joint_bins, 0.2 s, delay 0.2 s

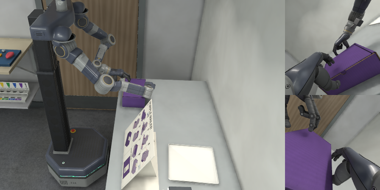R joints 21 56 -87 36 139 -56 -104, 568 -18 864, 5 42 -90, 10 90 43, 54, tips 15 12 124, 24 81 126, 6 81 125, -10 40 67, -21 39 60. L joints 32 43 -130 104 -33 -93 106, 402 30 904, 50 0 -87, -87 0 -50, 58, tips 15 -9 124, 24 -83 125, 6 -82 125, -10 -40 66, -21 -39 59. Torso joints 674. Base. Camera 498 -1583 2001, 2 80 -60, 100 1 4

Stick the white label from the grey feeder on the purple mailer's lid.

136 137 127 144 122 129 145 145 128 128 128 128 128 128 128 128 128 128 128 128 128 128 128 135 143 120 143 133 139 123 159 128 128 128 128 128 128 128 128 128 128 128 128 128 128 128 128 128 128 128
